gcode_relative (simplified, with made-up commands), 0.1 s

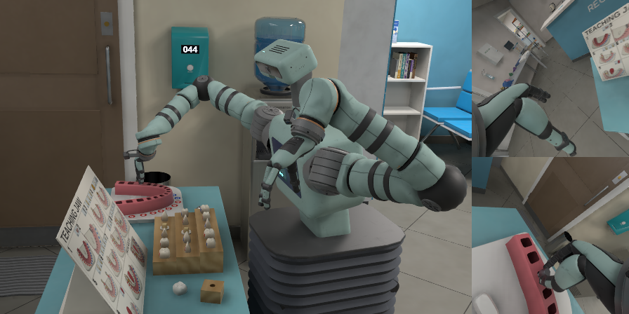R 485 -452 69, 0 1 -100, 9 -100 -1, 4, tips 10 26 104, 16 49 105, 6 37 55. L 318 448 360, 0 0 -100, -86 -50 0, 81, tips 13 10 103, 18 -89 104, 3 -90 105. Base. Camera 668 1290 736, -28 -91 -32, -96 28 3

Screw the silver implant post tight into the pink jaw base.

T1 G91 G1 X0.0 Y0.0 Z0.0 A0.1 B0.2 C-11.4 S0.0
T1 M100 (middle) 0.0 0.5 -1.4
